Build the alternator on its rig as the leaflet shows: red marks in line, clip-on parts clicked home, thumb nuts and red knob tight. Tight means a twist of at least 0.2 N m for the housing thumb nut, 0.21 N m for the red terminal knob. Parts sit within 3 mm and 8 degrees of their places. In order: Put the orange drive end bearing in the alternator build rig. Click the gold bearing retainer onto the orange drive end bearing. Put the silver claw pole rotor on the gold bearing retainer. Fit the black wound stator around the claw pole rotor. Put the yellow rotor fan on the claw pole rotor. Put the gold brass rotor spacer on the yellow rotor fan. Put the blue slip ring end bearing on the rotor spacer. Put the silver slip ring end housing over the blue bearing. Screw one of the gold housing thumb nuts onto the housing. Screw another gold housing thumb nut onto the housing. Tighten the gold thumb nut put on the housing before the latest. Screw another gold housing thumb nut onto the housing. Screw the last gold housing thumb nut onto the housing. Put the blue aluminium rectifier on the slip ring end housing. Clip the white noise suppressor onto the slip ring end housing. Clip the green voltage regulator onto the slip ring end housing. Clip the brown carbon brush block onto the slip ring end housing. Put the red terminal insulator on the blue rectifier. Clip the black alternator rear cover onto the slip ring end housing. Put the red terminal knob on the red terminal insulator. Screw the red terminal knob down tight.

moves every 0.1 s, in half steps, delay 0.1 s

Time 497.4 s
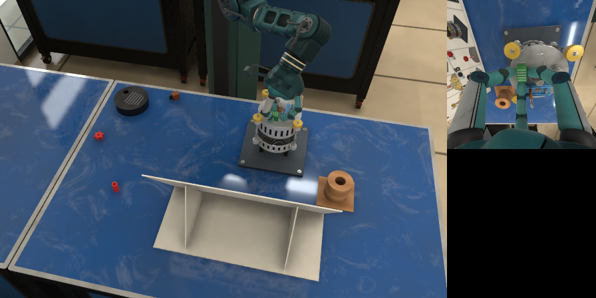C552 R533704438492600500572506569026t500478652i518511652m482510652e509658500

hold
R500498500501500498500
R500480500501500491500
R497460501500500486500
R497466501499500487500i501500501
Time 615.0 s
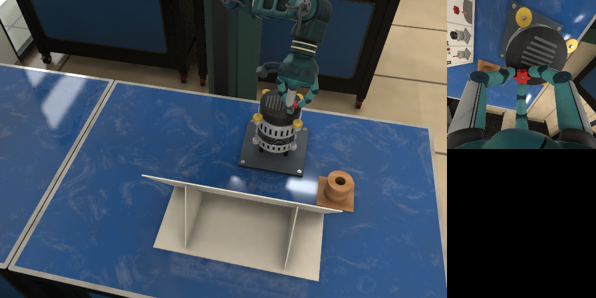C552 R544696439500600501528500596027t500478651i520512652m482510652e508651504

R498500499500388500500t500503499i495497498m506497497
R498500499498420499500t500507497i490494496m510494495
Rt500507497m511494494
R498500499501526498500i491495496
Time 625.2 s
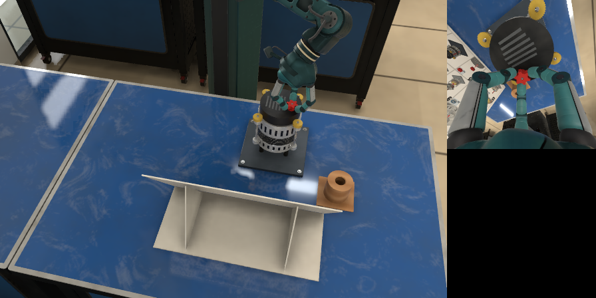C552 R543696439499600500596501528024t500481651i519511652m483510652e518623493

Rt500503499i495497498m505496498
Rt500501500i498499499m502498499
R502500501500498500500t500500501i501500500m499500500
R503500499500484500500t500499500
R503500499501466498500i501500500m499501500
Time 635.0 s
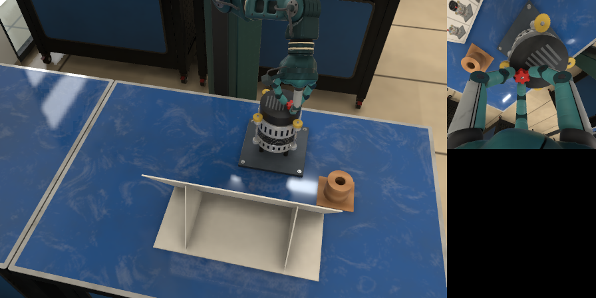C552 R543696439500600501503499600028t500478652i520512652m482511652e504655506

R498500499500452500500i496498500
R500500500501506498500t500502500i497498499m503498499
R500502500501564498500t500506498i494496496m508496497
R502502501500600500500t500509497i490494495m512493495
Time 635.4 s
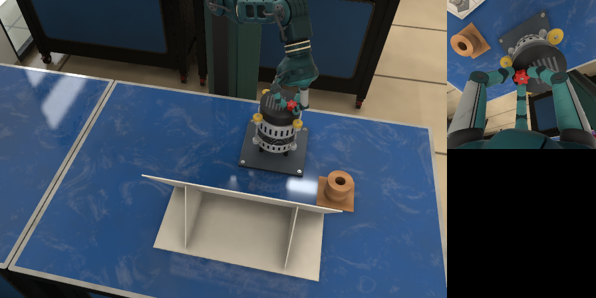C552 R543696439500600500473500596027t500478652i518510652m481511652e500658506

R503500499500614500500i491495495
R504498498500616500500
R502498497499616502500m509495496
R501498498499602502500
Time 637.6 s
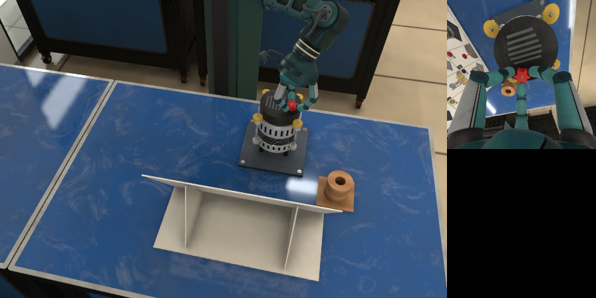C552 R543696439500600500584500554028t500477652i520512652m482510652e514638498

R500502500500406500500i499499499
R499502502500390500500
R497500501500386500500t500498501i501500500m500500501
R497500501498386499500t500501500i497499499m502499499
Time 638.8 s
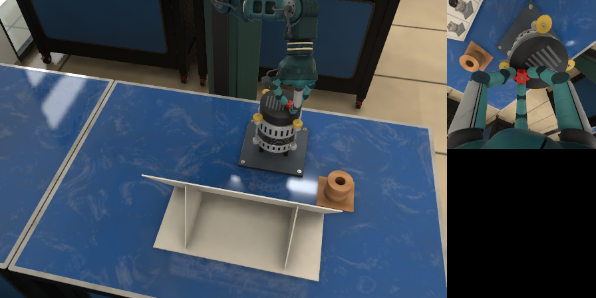C552 R543696439500600501500499600024t500480651i518510651m482510652e504655506

R501498498499614502500
R498498499499592502500
R498498499500562500500
R498498499500546500500
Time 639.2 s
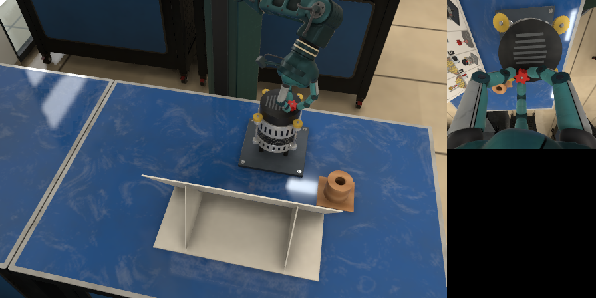C552 R543696439500600500576500565024t500480651i518511652m483510651e513642500

R500500500500542500500
R501500498500542500500
R500500500503536499500t500504499i493496497m505497498
R498498503503520499500t500501500i498499499m501500500
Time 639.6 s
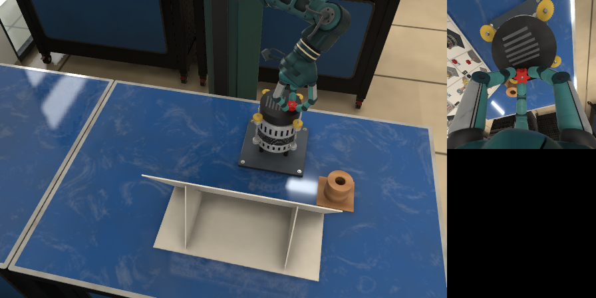C552 R543696439500600499591501541024t500480652i519511652m484509651e516630495

R498498503500502500500t500499500i499500500m498501501
R499500502500478500500i501500500m498501500
R500500500500462500500
R499500502500456500500
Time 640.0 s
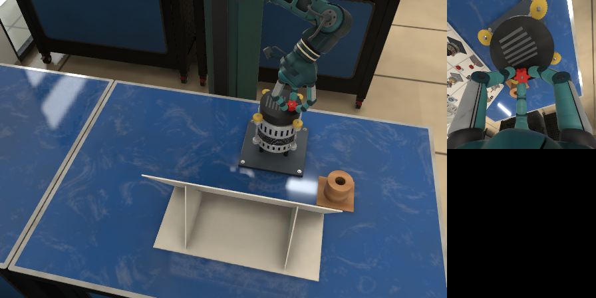C552 R543696439500600500595500532027t500478652i520511652m483510652e517629494

R499500502500454500500
R500502500500446500500
R500502500500422500500
R499502502500398500500
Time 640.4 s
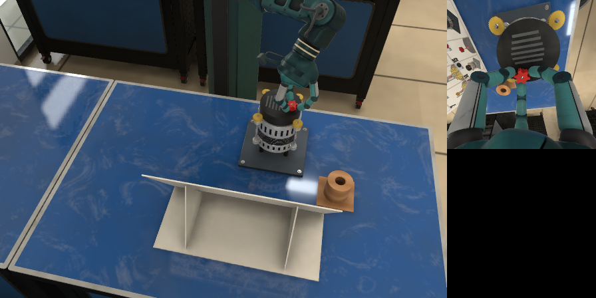C552 R543696439500600500576500565028t500478652i520512652m481511652e513642500

R497500501500386500500
R497500501498386499500t500499501m502499501
R498500499498386499500
R498500499500400500500t500501499i497498499m502499499
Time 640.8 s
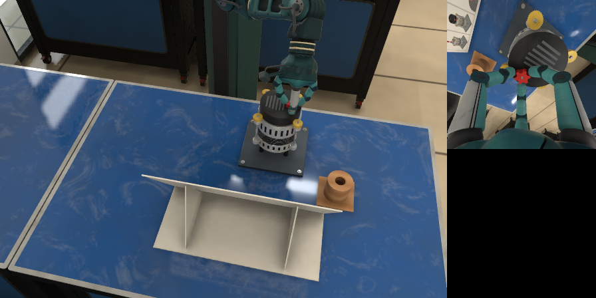C552 R543696439500600500508500600028t500478652i520512652m481511652e504655506

R498500499500442500500t500505497i493496497m506497496
R498500499501494498500t500508496i489494495m510494494
R500500500501554498500
R500498500500594500500t500505499
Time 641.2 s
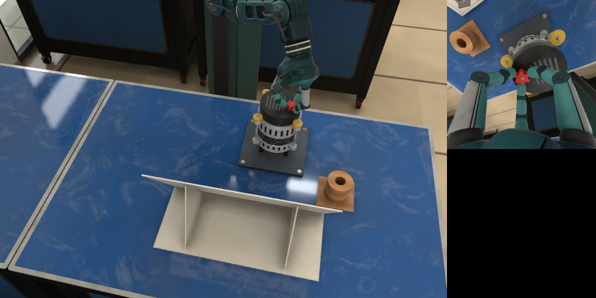C552 R543696439500600500465500594024t500480651i518511651m482510652e500658506

R500498500500612500500
R500500500500616500500t500506498
R501500498499618502500
R501498498499606502500m509495496
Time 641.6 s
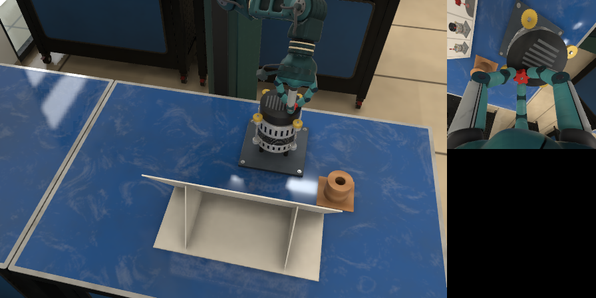C552 R543696439501600500538499593024t500480651i518510651m482510651e507652504

R500498500501580503500
R500498500502556501500
R500498500500544500500
R500498500500542500500
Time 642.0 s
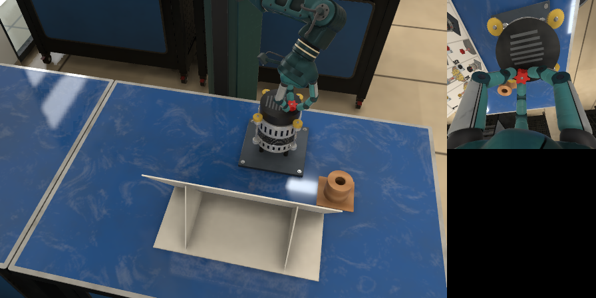C552 R543696439500600500583500555024t500480651i518511651m483510651e514639498

R500500500502542501500m507496497
R499500502502532501500
R499498502500516500500
hold
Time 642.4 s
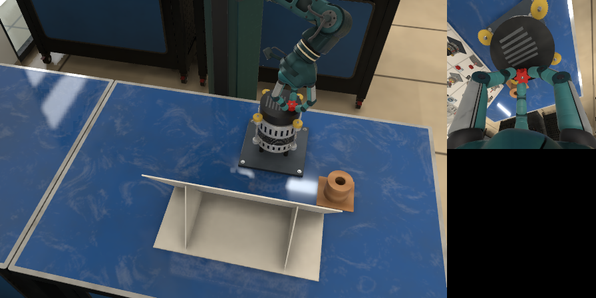C552 R543696439500600500595500532024t500480651i519511652m484509651e518624493

hold
Ri491494496
Rt500503499i496497498m503498499
R500500500500496500500t500499500i501500500m501500500
R502500501500480500500m499500500
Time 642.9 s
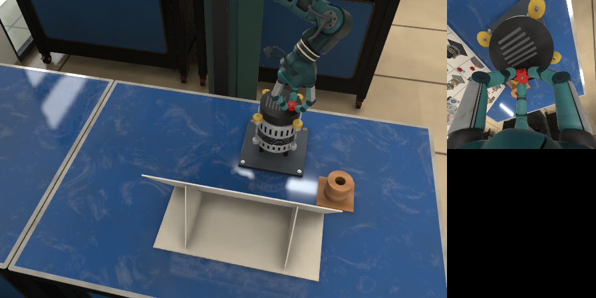C552 R543696439500600500596500529024t500480651i519511652m483510651e518624493

R502500501500464500500
R499500502500456500500
R497500501500456500500
R499500502500452500500
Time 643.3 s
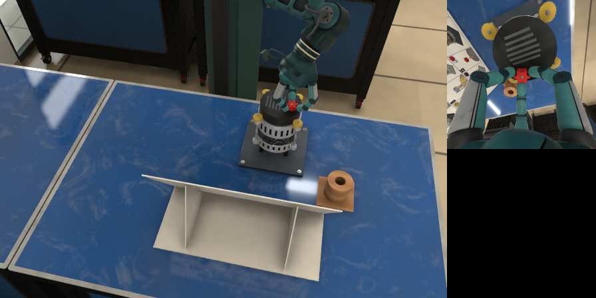C552 R543696439500600500587500549027t500478652i520512652m482510651e515636497

R500500500500428500500
R500502500500402500500
R497502501500388500500
R497500501500386500500t500498501i501501501m500500501
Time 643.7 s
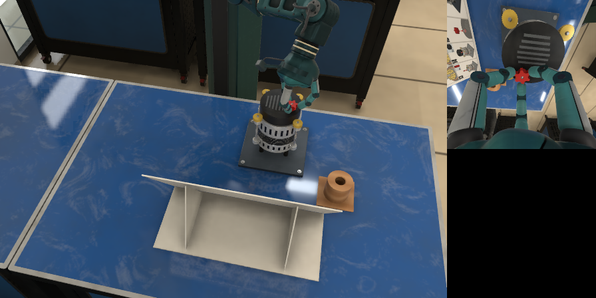C552 R544696439500600501551500586027t500479652i520512652m482510651e509648503

R497500501500386500500t500501500i497498499m502499500
R498500499498394499500t500505498i493496497m506496497
R498500499499432497500t500508497i490494495m510494495
R498500499501482498500
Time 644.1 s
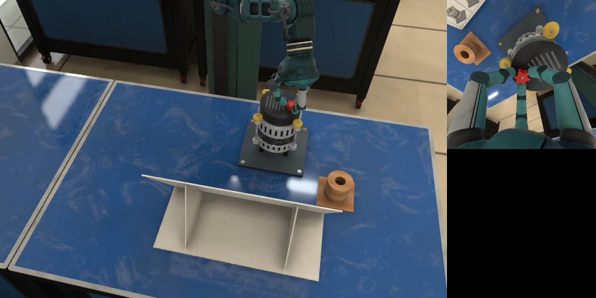C552 R543696439499600500481500598027t500479652i519511652m482511652e501658506

R498500499500542500500t500505498
R500500500500590500500
R500500500500610500500
R500498500500614500500i492496497
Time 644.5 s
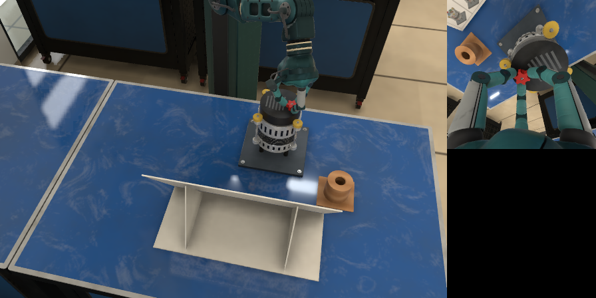C552 R543696439500600500483500599024t500481651i518510651m482510652e502657506

R500498500500616500500
R501498498499610502500
R500498500499584502500
R500498500500558500500
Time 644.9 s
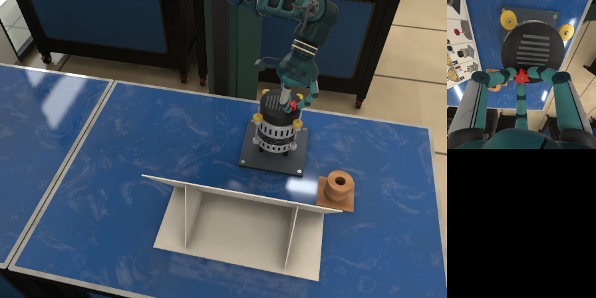C552 R543696439501600500561500579024t500480651i518511651m483510651e511645501

R500500500500544500500
R500500500502542501500
R501500498502542501500
R500500500501534498500t500503499i495497498m504498498
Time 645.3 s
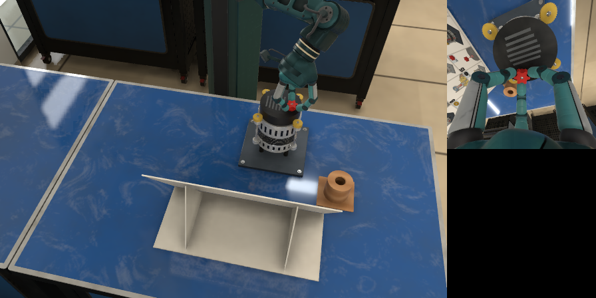C552 R543696439500600500590500543024t500480651i519511652m483510651e516633496

Rt500501500i499499500m499500500
R499500502500496500500t500499500i500500499m498501501
R499500502500474500500
R501500503500460500500i499500499
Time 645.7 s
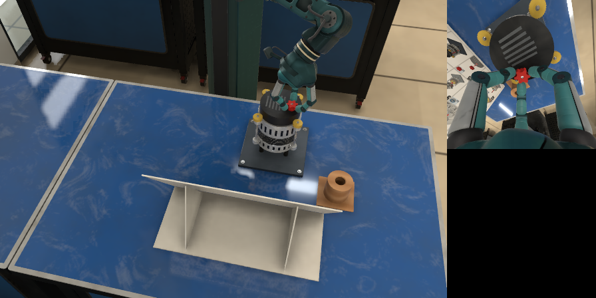C552 R543696439500600500595500530026t500479652i520512652m483510651e517626493

R499500502500456500500
R500500500500454500500
R500502500500442500500m500500499
R500502500500416500500
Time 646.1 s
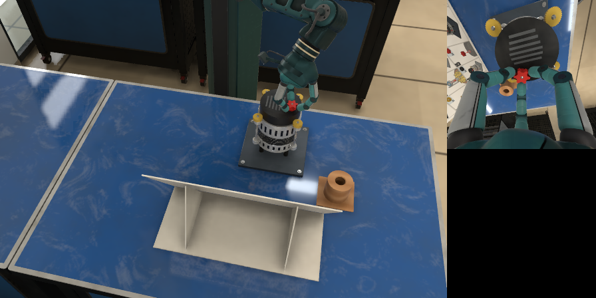C552 R543696439500600500581500558027t500478652i520512651m482510652e514640499

R499500502500396500500
R497500501500388500500i499499500
R497500501498386499500t500498501i502501501m502499501
R498500499498386499500
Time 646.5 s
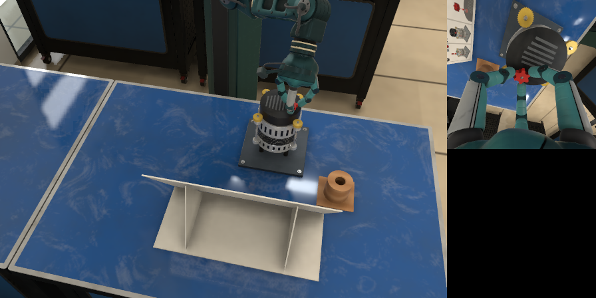C552 R543696439500600501524499597027t500478652i520512651m482511651e506653505

R498500499498406499500t500501500i498499500m501500500
R498500499500450500500t500505498i493496497m505497497
R498500499500508500500t500509497i489494496m509495495
R497500501503564499500i491495496
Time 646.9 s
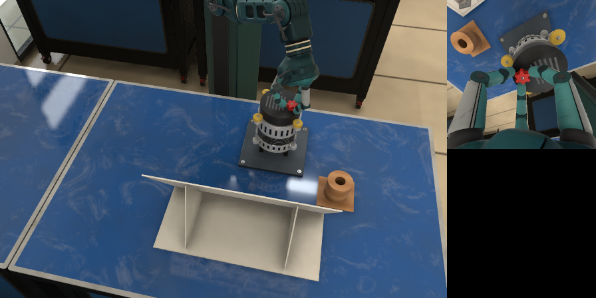C552 R544696439500600500462500593027t500479652i520511652m482510652e500658506

R499500502501600498500t500505498
R500500500500614500500
R500500500499614502500
R501500498501616503500
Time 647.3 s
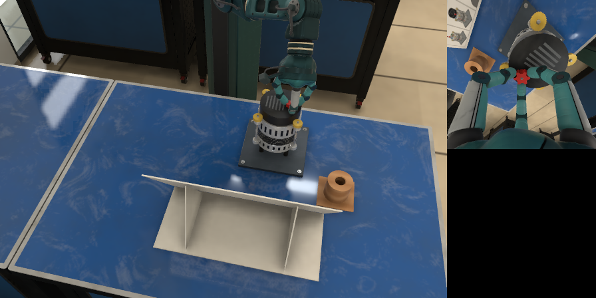C552 R543696439501600500522499598024t500480651i518510651m482510651e505654505

R501498498499602502500
R500498500499572502500
R500498500500550500500
R500498500501542498500
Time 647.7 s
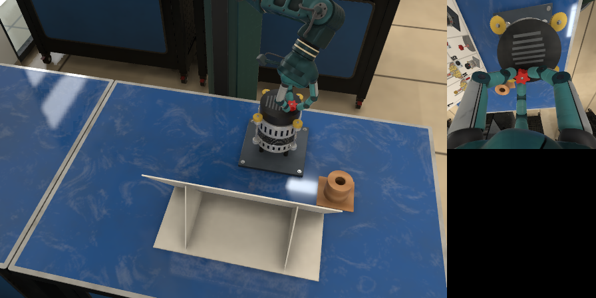C552 R543696439500600500580500560024t500480651i518511651m483510651e513641499

R500498500500542500500
R500500500500540500500
R502500501500528500500
hold
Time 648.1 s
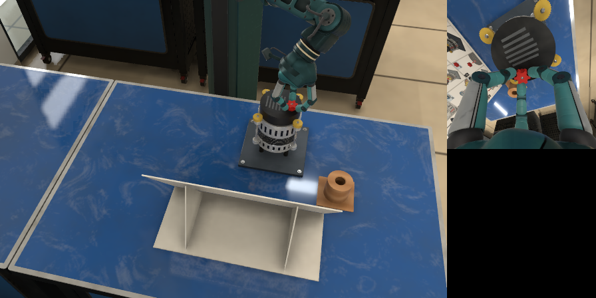C552 R543696439500600500593500537024t500480651i519511651m483510651e517629494

hold
hold
Rt500505498i493496497m505497498
R500498500500496500500t500502499i497498499m502499499
R500500500500482500500t500499500i501500500m499500500
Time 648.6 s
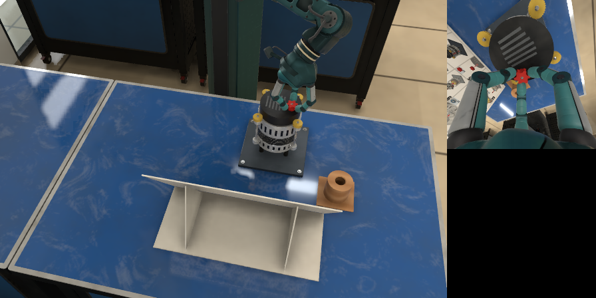C552 R543696439500600500596500529024t500480651i519511651m483510651e518624493

R500500500500466500500
R500500500500456500500
R499500502500454500500
R499500502500450500500
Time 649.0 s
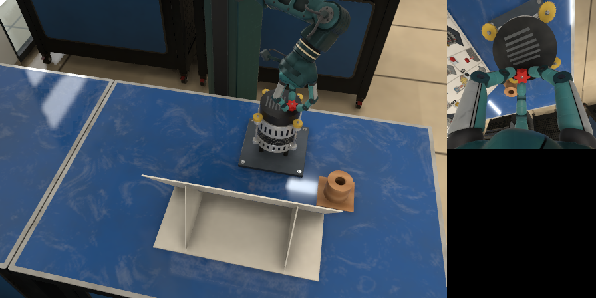C552 R543696439500600500587500549027t500478652i520512652m482510651e515636497

R500500500500428500500
R500502500500402500500
R497502501500388500500
R497500501500386500500t500498501i501501501m500500501
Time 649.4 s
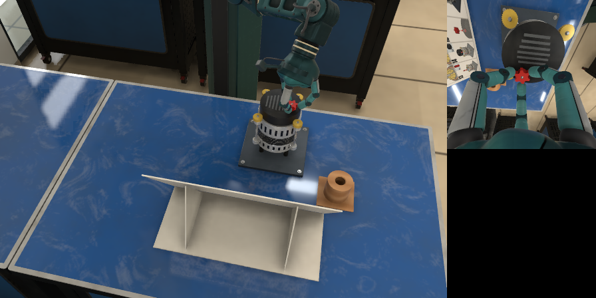C552 R544696439500600500551500586027t500478652i520512652m482510651e509648503

R497500501500386500500t500501500i498499500m501499500
R498500499498394499500t500505498i494496497m506497497
R498500499499432497500t500508497i490494495m510494495
R498500499501482498500
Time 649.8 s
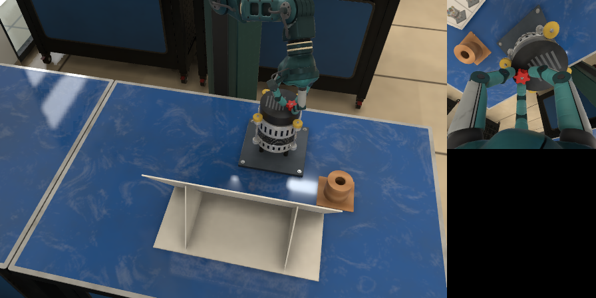C552 R543696439499600500473500596026t500479651i519511652m482510652e501658506

R498500499502542501500
R498500499502588501500
R500498500500610500500
R500498500500614500500t500504499i494497498m508495497
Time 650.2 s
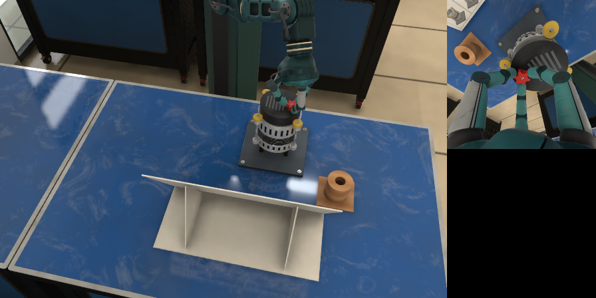C552 R543696439500600500483499599024t500481651i518510651m482510651e503656506

R500500500499614502500t500505498i493496497m509495496
R500500500499610502500t500504498i494497498m507496497
R500498500499586502500t500505497i493496497m508495496
R500498500500558500500t500503499i496498499m505497498
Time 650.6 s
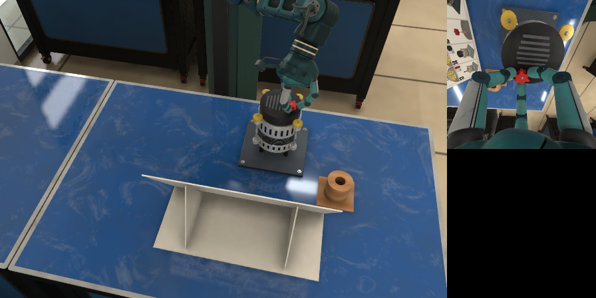C552 R543696439500600500568500573024t500480651i518511651m483510651e511645501

R500498500500544500500i495498498
R500500500500542500500t500504498i494497497m507496497
R501500498500542500500t500506497i492496496
R500500500500532500500t500503499i495498498m504498498
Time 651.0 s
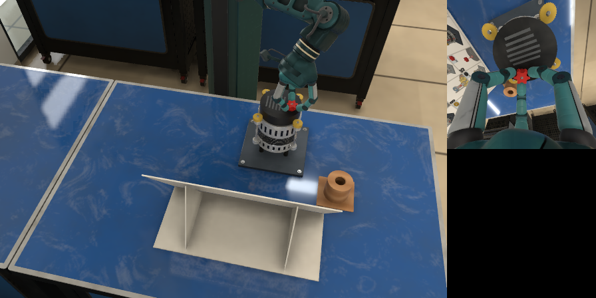C552 R543696439500600500590500543025t500480651i519511651m483510651e516633496

R499498502500516500500t500500501i499500500m499500500
R499498502500496500500t500499500i501500500m498501500
R500500500500474500500
R500500500500460500500
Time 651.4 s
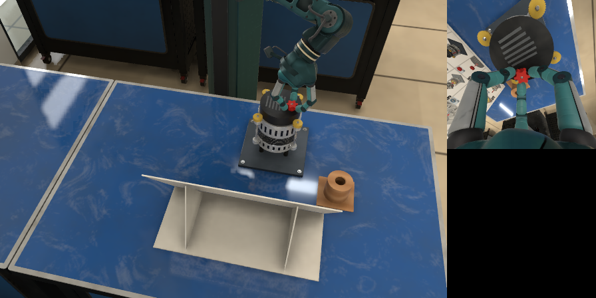C552 R543696439500600500595500531027t500479652i520512652m482510651e517627494

R499500502500454500500
R499500502500454500500
R499502502500442500500
R500502500500416500500i499499500
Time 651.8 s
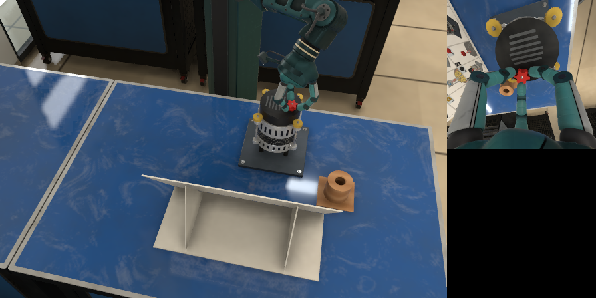C552 R543696439500600500581500559028t500478651i521512651m482511651e514640499

R500502500500396500500
R499500502500388500500i498499500
R497500501500386500500t500502501i502501501m502499501
R498500499500386500500
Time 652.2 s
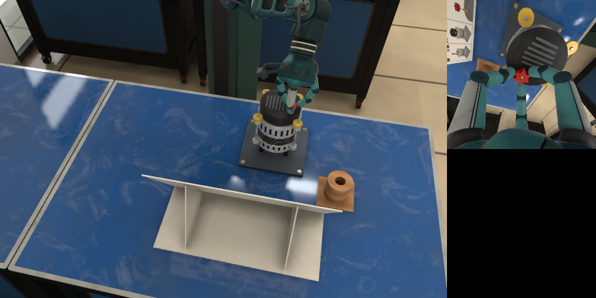C552 R543696439500600500524500597027t500478651i520512652m482511651e506653505

R498500499498406499500t500499500i500500501m499501500
R498500499498450499500t500501499i495497498m503498498
R497500501501508498500t500505498i490494496m508496496
R497500501503564499500t500507497i489494495m510494495
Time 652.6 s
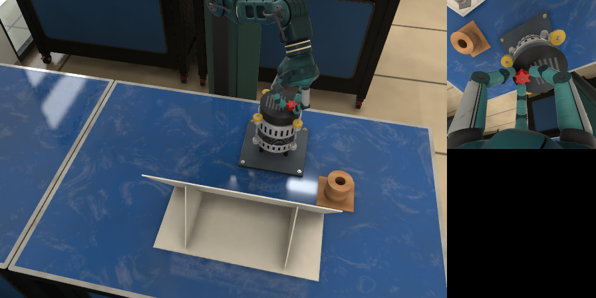C552 R543696439500600499462501593028t500479652i520512652m481511652e500658506

R500500500502600501500
R502500501499614502500t500503498i496498498m506496497
R502498501499616502500i495497498m507496497
R501498498499614502500t500505498i494496497m508495496
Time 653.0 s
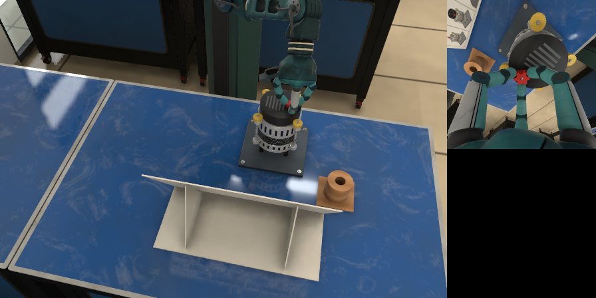C552 R543696439500600501522499598024t500480651i518510651m482510651e506654505

R501498498499602502500t500506498i492496497
R500498500499574502500i491495496
R500498500500552500500
R500498500500542500500
